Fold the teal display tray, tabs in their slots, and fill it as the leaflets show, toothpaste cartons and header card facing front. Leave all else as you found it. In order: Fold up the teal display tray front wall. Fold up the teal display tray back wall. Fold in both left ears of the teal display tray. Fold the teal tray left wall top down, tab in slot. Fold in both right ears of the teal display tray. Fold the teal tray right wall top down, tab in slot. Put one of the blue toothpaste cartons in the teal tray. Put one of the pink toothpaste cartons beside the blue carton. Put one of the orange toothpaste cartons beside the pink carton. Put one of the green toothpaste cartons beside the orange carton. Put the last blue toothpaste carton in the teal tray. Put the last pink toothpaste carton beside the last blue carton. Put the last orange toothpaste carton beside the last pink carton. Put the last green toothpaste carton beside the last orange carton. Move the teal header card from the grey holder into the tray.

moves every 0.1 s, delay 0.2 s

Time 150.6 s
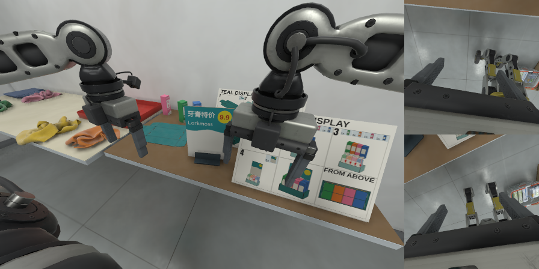C533 R530554299500600500587500451110e591510262 L455555319500600500587500451110e391515289 E529533

hold
R500497500 L500497500
R500491500e500491500 L500491500e500491500
R500482500e500482500 L500483500e500483500
R500476500e500477500 L500476500e500477500
R500473500e499476500 L500473500e501475499
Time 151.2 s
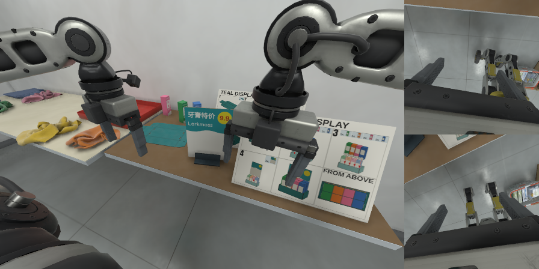C533 R530554299500600500587500451110e591510262 L454554319500600500587500451110e391514289 E529533

R500476500e499478500 L500476500e501476499
R500480500e500480500 L500480500e500480500
R500483500e501481500 L500482500e500481501
R500487500e501482501 L500486500e499484501
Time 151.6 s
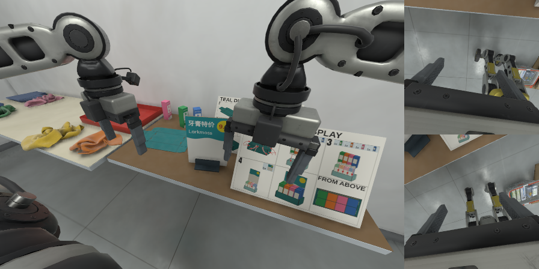C533 R530552299500600500587500451110e591510262 L454553319500600500587500451110e391514288 E529533

R500494500
hold
hold
hold
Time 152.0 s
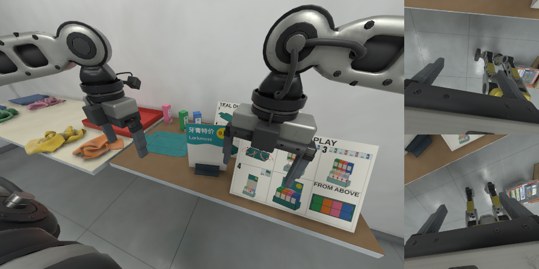C533 R530555299500600500587500451110e591510262 L455555319500600500587500451110e391515289 E529533

hold
hold
L501500502501501499500
L504500505502502498500
L507500509505503496500
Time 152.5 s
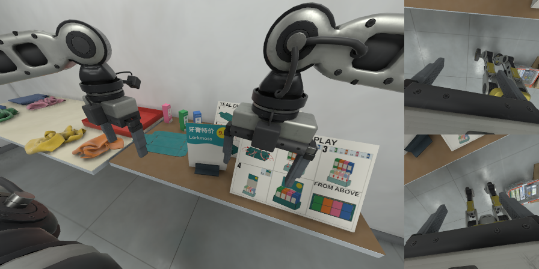C533 R530554299500600500587500451110e591510262 L455555319500600500587500451110e391515289 E529533

L510500514507505494500e499506502
L514499519510507492500e499507502
L518497524513509490500e499512504
L522494528516511489500e499516506
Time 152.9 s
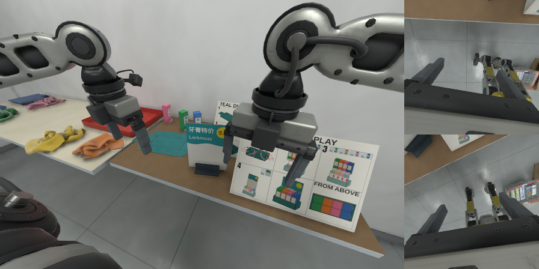C533 R530554299500600500587500451110e591510262 L458555323507599508584498446110e390518290 E529533

L526490531520513488500e500517507
L530485534523515487500e501518508
L534478535527517487500e502520510
L537470536530518487500e504521512
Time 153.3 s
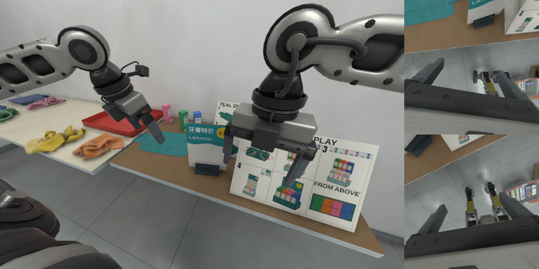C533 R530554299500600500587500451110e591510262 L468552336527592530573501432110e390525293 E529533

L539462534534519488500e506520513
L539454532538519489500e508519514
L539448528541518490500e509516515
L535446524542516492500e509513514
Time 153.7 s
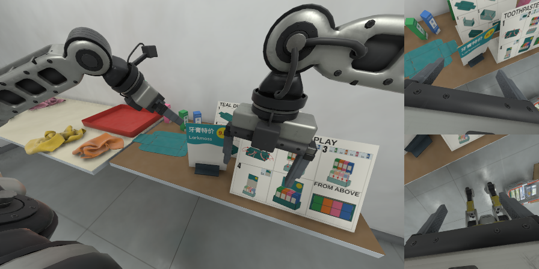C533 R530554299500600500587500451110e591510262 L483539350553565555555524420110e393534299 E529533

L530450521541513494500e509508512
L524456520540510497500e507504510
L521462516540508500500e506501509
L520469510541508502500e506501507
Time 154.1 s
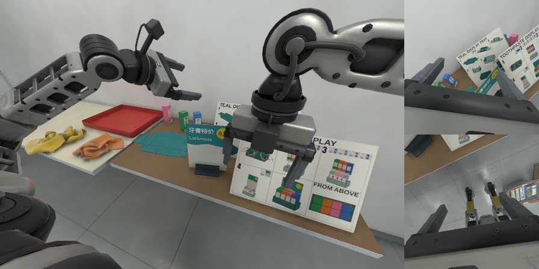C533 R530555299500600500587500451110e591510262 L496520360570527567543559432110e396539303 E529533

L521476502541510505500e504499506
L523486494542511508500e503498505
L524495486543512511500e504499505
L525508479542514514500e503499505
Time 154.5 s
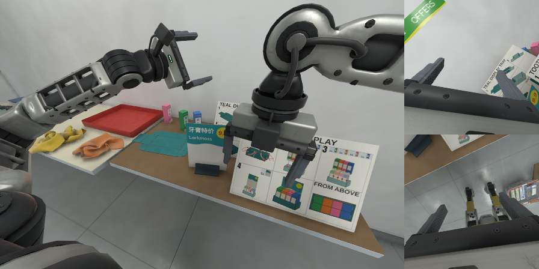C533 R530554299500600500587500451110e591510262 L505506364578490561533590472110e399539307 E529533

L524522474541516517500
L522536470540518519500
L518550467538520522500
L512564466536522524500
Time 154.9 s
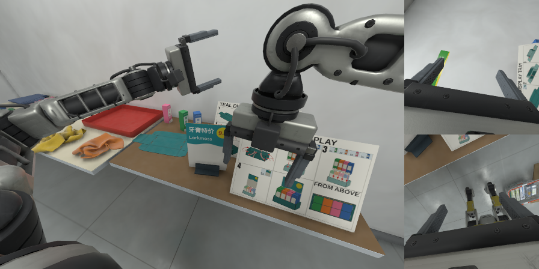C533 R530554299500600500587500451110e591510262 L516511354594478528512593534110e401538309 E529533

L503574467534524526500e503497504
Re500500500 L493580468532526528500e504494504
Re500501500 L486574468532529528500e507491507
L486558469532532525500e513489511
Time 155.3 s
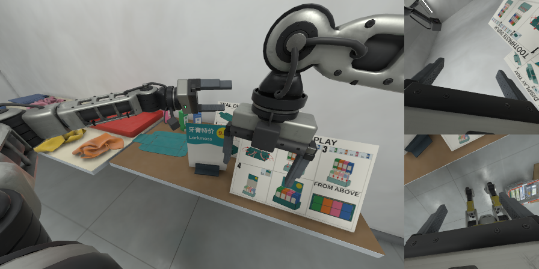C533 R530555299500600500587500451110e591510262 L520539340599509490501566575110e403537310 E529533

L490535473531533520500e517483514
L492518479530531516500e519481515
L491509486528529514500e518477512
L489505492526527513500e518475510
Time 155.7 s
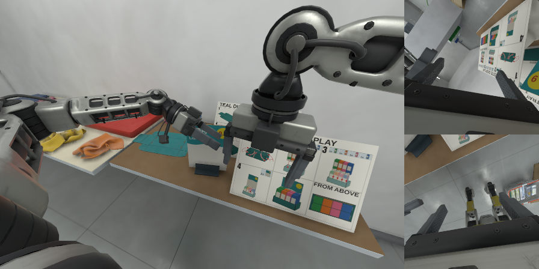C533 R530555299500600500587500451110e591510262 L515560328578551463525528592110e409530316 E529533

L486504499525524514500e517474507
L484502504523522514500e516475505
L482499508521520515500e513475502
L481496510520517515500e512476500
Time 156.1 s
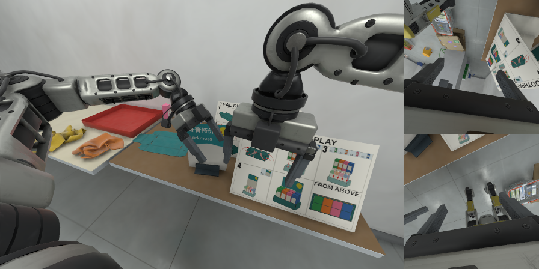C533 R530554299500600500587500451110e591510262 L509562326550579464557502582110e416519319 E529533

L481494512518515514500e510477498
L481492513516513513500e509479497
L482491514514511513500e507480496
L484490513512508512500e507483496
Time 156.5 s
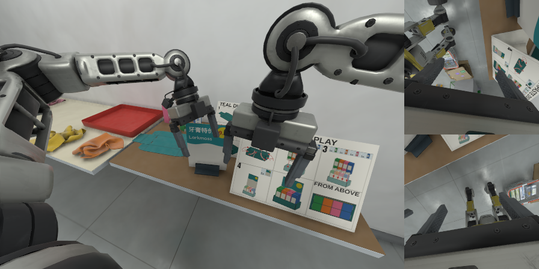C533 R530554299500600500587500451110e591510262 L502561330527594477574495567110e419512319 E529533

L486490511510507510500e506485496
L488491509508506509500e504488496
L490492507507504507500e503490497
L493494505505502505500e502493497
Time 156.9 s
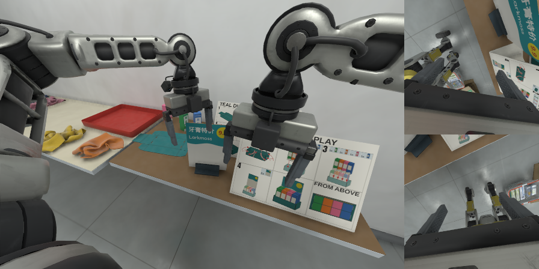C533 R530554299500600500587500451110e591510262 L495556335507600494584498554110e423503316 E529533

L496497503503501503500
hold
L500499500
hold
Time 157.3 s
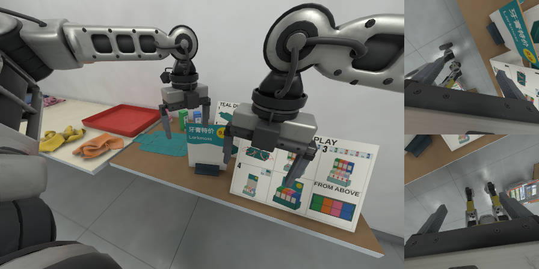C533 R530554299500600500587500451110e591510262 L492554337500600500586500552110e423501316 E529533

L500500500
hold
B500500502
B500500506
B501500512
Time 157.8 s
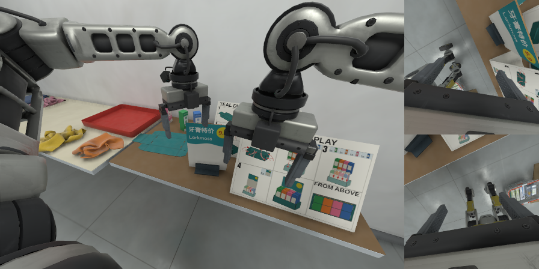C533 R530554299500600500587500451110e591510262 L492554337500600500586500552110e423501316 E529533

B502500518
B502500524
B502500530
B503500535
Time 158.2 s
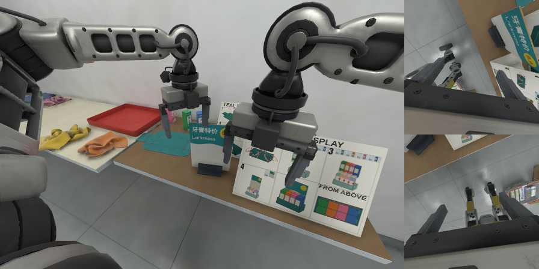C533 R530554299500600500587500451110e591510262 L492554337500600500586500552110e423501316 E529533

R499500500 L499500500 B503500541
B503500546
B504500551
B504500555
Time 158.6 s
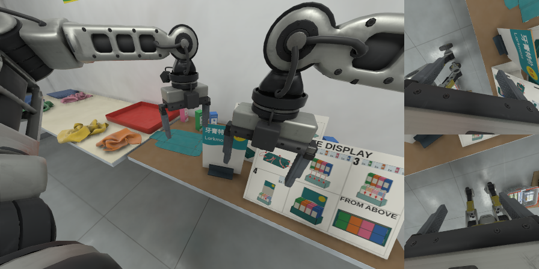C533 R530554299500600500587500451110e591510262 L492554337500600500586500552110e423501316 E529533

L500500500 B505501559
B505501564
B505500568
L499500500 B505500572
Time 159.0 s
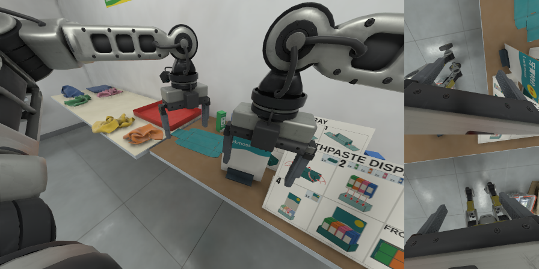C533 R530554299500600500587500451110e591510262 L492554337500600500586500552110e423501316 E529533

B506500575
B506501578
R499500501 B506501580
B506500582
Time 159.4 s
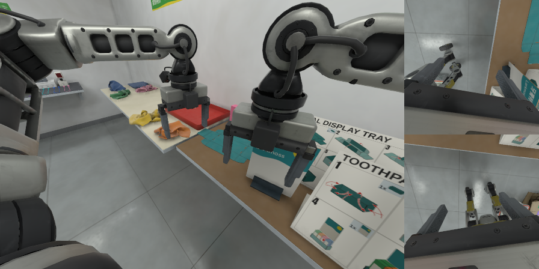C533 R530554299500600500587500451110e591510262 L491554337500600500586500552110e423502316 E529533

B506500584
B507500586
B507501587
B507501587
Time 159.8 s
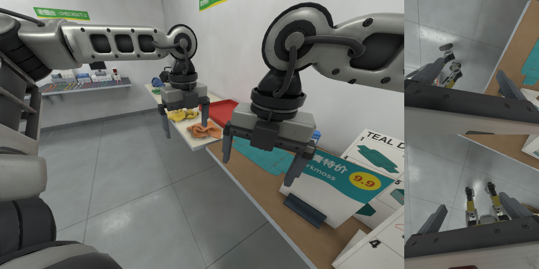C533 R530554299500600500587500451110e589510266 L491554337500600500586500552110e420502313 E529533

B506501587
B506500587
B506500587
B507500586
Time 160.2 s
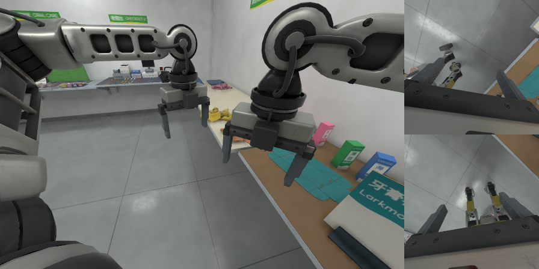C534 R530554299500600500587500451110e589510265 L491554337500600500586500552110e420502313 E529533

B507501584
B507501582
B506501580
B506500578
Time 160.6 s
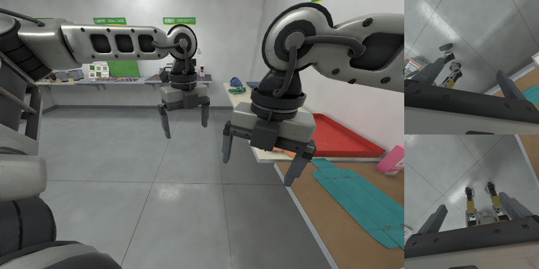C533 R530554299500600500587500451110e591510262 L491554337500600500586500552110e423502315 E529533

B505500575
B505500572
B505500568
B505500564
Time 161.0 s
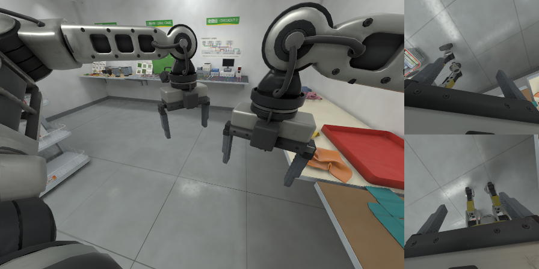C533 R530554299500600500587500451110e590510265 L491554337500600500586500552110e420502314 E529533

B505501560
B504501556
R500500500 L500500500 B504500551
B503500546
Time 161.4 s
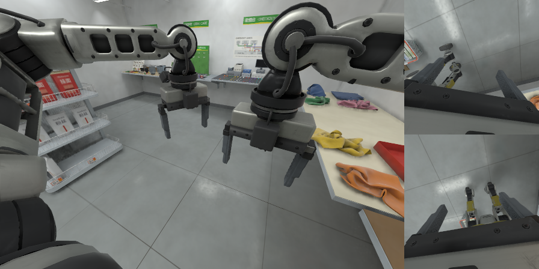C533 R530554299500600500587500451110e591510262 L491554337500600500586500552110e423502316 E529533

B503500541
R501500500 L501500500 B503500536
B503500530
B502500524
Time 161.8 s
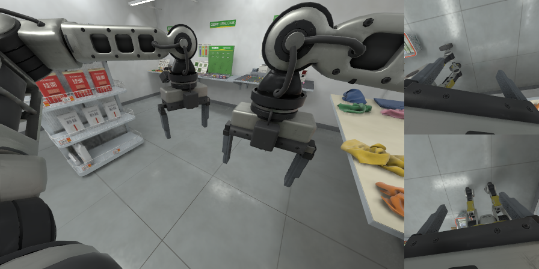C533 R530554299500600500587500451110e591510262 L492554337500600500586500552110e423502316 E529533

B501500518
R500500499 L501500500 B501500513
B500500507
B501500500
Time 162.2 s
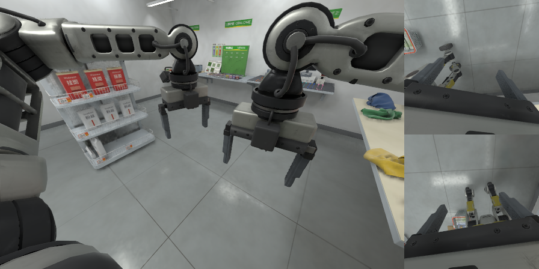C533 R530554299500600500587500451110e591510262 L492554337500600500586500552110e423501315 E529533

B504500493
B508500485
B512500477
B516499470
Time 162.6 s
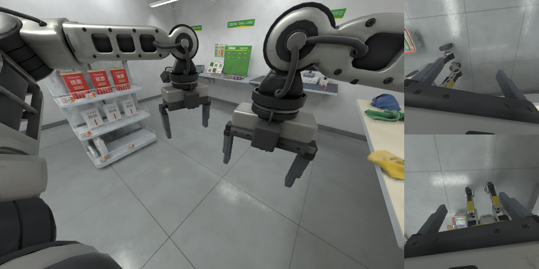C533 R530554299500600500587500451110e591510262 L492554337500600500586500552110e423501316 E529533

R501500500 B520499463
L501500500500501500500 B524499456
B528499449
B531499443
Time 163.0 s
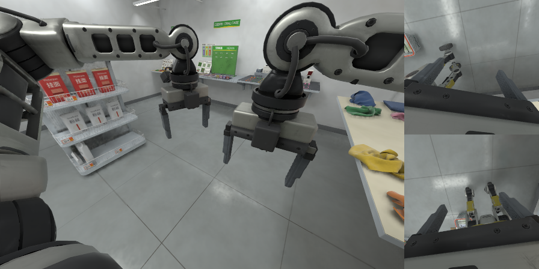C533 R530554299500600500587500451110e593510262 L492554337500600500586500551110e426501318 E529533

R501500500 B534498437
R501500500 L501500500 B536498432
B539497428
R501500500 B541497424
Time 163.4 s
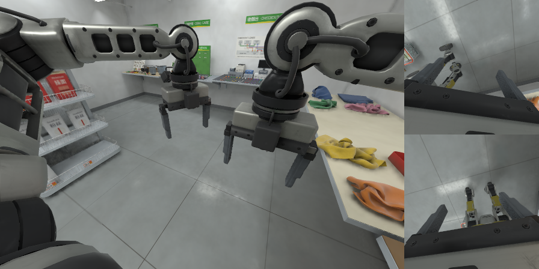C533 R530554299500600500587500451110e594510261 L492554337500600500586500551110e427501319 E529533

L501500500 B543497421
B543497418
B544496416
B545496415
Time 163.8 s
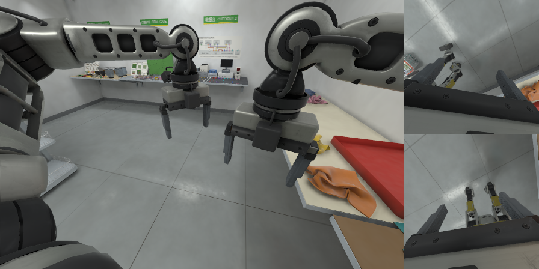C533 R530554299500600500587500451110e594510261 L492554337500600500586500551110e428501320 E529533

B546496415
B546497415
L500500500 B545497416
B544497418
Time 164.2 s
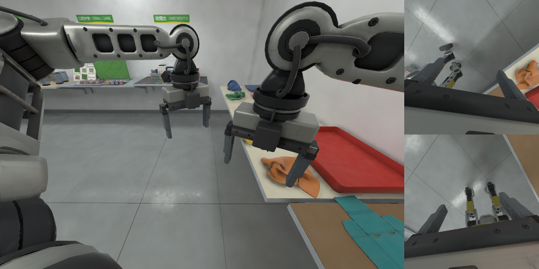C534 R530554298500600500587500451110e594510261 L492554337500600500586500551110e428501320 E529533

B542497421
B540497424
B538497428
B536498433
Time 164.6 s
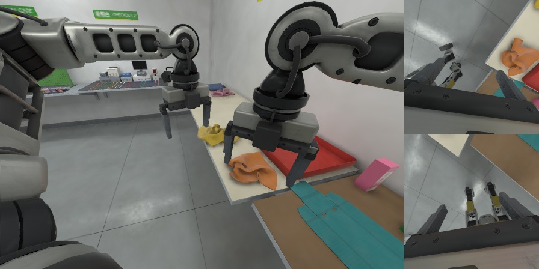C534 R530554298500600500587500451110e591510262 L492554337500600500586500551110e424501316 E529533

B534498438
B531498443
B527499449
B523499456
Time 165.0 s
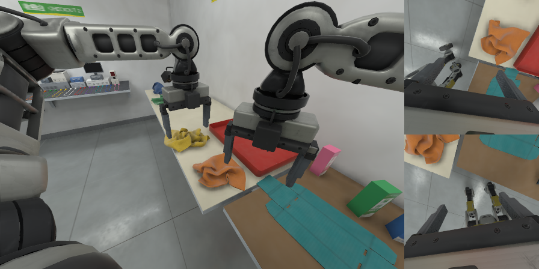C534 R530554299500600500587500451110e593510261 L492554337500600500586500551110e426501319 E529533

B520499463
R499500500 B516500470
L499500500 B512500478
B508500486
